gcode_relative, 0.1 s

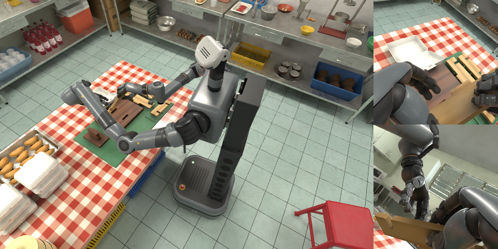R 566 34 1017, 67 30 -68, 65 20 73, 7, tips 17 37 123, 25 60 125, 6 59 124, -14 58 121. L 622 103 1013, -63 -39 -68, -76 51 41, 54, tips 17 -11 124, 27 -81 125, 6 -82 125, -13 -40 67. Base. Camera -90 713 1920, 21 -57 -80, -93 -38 2

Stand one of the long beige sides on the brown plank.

T1 G91 G1 X2.7 Y-3.1 Z0.5 A2.4 B3.4 C-0.6 S0.0
T2 G91 G1 X0.0 Y0.0 Z0.0 A0.0 B0.0 C0.0 S39.4
T2 M100 (thumb) 0.0 -3.3 0.0
T2 M100 (index) 0.6 -2.7 0.0
T2 M100 (middle) 0.0 -2.7 0.0
